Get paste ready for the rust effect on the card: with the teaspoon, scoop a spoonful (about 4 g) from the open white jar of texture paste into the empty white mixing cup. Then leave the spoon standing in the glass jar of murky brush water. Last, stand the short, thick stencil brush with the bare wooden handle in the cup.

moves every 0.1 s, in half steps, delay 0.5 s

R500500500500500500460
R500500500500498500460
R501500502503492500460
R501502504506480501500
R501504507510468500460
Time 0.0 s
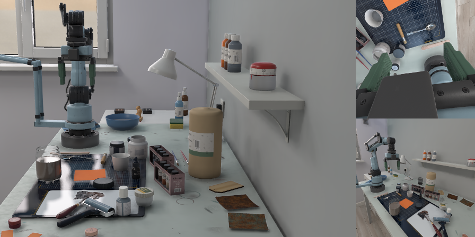C513 R415568664500600500400500508094

R502510512513456500462
R504516515515448503500
R507524518517442505500
R509532521515442506500
R510540522515442506500
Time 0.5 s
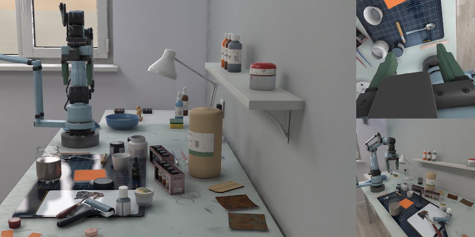C513 R415568664500600502400500499057

R513548523515442509500
R513556523513442510500
R514564524512444511500
R516572523510444512500
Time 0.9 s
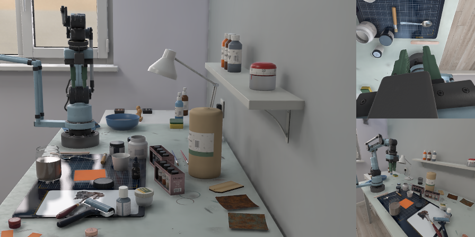C513 R416571667495599512407500463026

R515580522510444512500
R515590519508442514500
R514596517507444515500
R514600514504446515500
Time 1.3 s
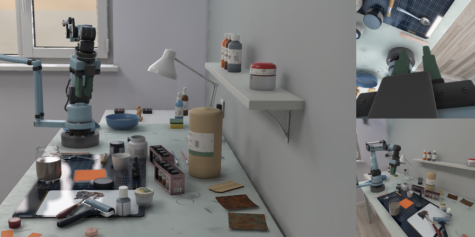C513 R419582672483597517429500430026

R510600512503450513500
R509600508503454513500
R508592507503460510500
R505572503501470507500
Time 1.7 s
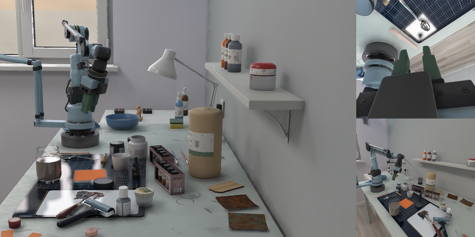C513 R422599676468594513462500408026

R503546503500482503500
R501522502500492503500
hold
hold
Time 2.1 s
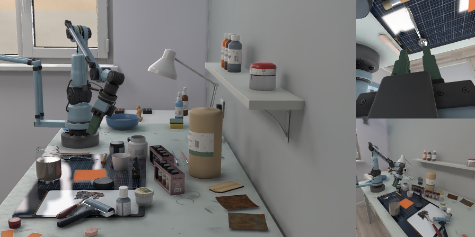C513 R424619678456590502495500400026

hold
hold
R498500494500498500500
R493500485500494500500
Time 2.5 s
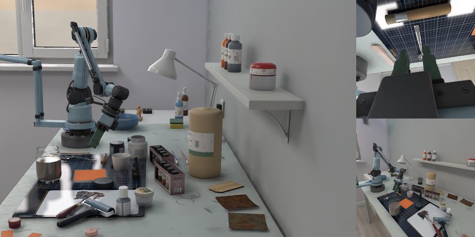C513 R424627679453588497507500400026

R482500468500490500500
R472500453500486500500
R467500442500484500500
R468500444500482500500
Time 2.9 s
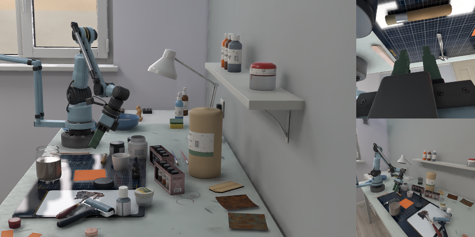C513 R424627679453588497507500400026

R475500459500486500500
R487500477500492500500
R495500491
hold
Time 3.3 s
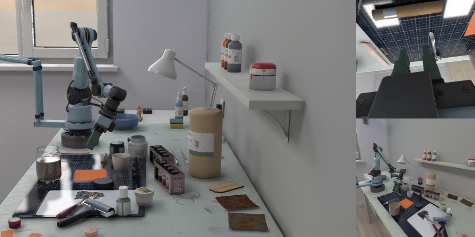C513 R420627672453588494514500401026

hold
R497508500
R496518498500498500500
R493534498
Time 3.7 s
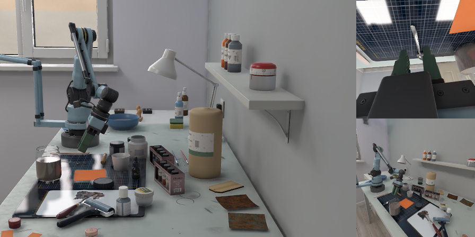C513 R416627664454588490522501402026

R494546499500496500500
R494544499
R497534500
R500520500
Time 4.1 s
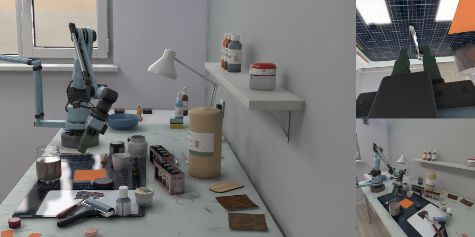C513 R415629664454588490523501403026

R502510499
hold
R500502500
R500500500499500498474
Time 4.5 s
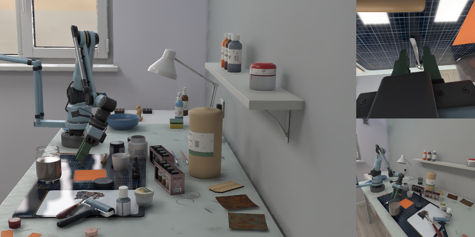C513 R414637664454588489524500403026

hold
R500500500500500500500
hold
hold
hold
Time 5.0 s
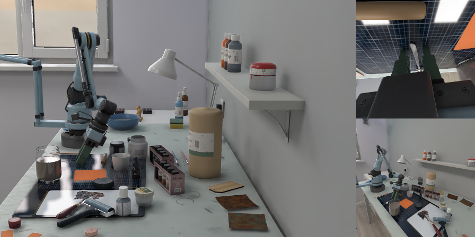C513 R414638664454588489524500403026

hold
hold
R500500500508500501500
R500498500518500501500
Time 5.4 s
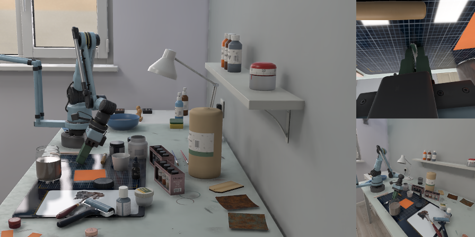C513 R414638664454588489524500403003

R500496497532500502500
R500496497538500503500
R500496497537498504500
R500498500527498502512
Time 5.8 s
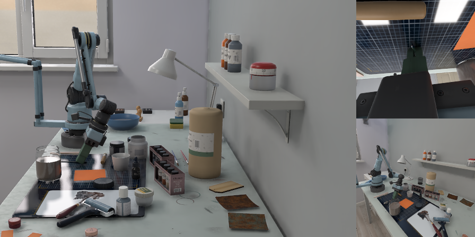C513 R414638664454588490524502403002

R500498500514500502500
R500500500506500501500
hold
R500500500499500498512
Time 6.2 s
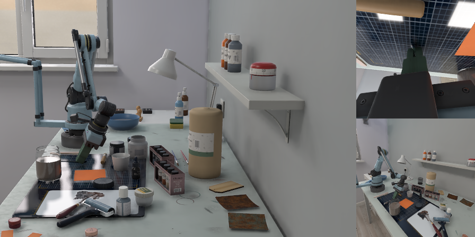C513 R415637663452587511524525406002

R500498500490498498500
R500500497480496498500
R500498497469492497500
R500496497462490494500
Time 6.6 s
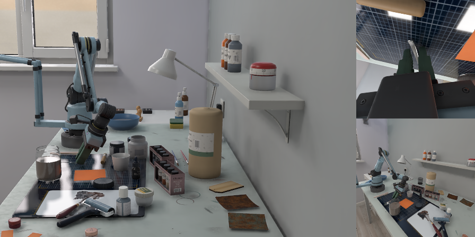C513 R414637663452586516525531408014

R502496499465490495500
R502498499472494497500
R502498499483496498500
R500500500
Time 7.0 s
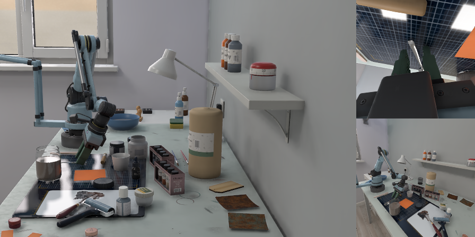C513 R415637663453588505528520406026

R500500500500500500500
hold
hold
R503500495500496500500
